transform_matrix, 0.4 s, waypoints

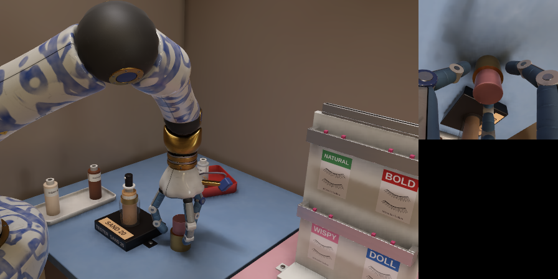R 392 -228 43, -1 0 -100, -98 21 0, 56, tips 0 -36 146, 31 18 147, -31 18 146. Base. Camera -290 -610 543, 85 40 -35, 44 -90 4
matrix: -0.205 -0.979 -0.005 0.392 -0.979 0.205 -0.002 -0.228 0.003 0.005 -1.000 0.043; gripper: 0.056; thumb: 0.000 -0.036 0.146; index: 0.031 0.018 0.147; middle: -0.031 0.018 0.146
base: 0.000 0.000 0.000

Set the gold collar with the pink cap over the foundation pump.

matrix: -0.207 -0.978 -0.002 0.393 -0.978 0.207 -0.003 -0.229 0.004 0.001 -1.000 0.025; gripper: 0.039; thumb: 0.000 -0.030 0.146; index: 0.025 0.015 0.147; middle: -0.026 0.015 0.146
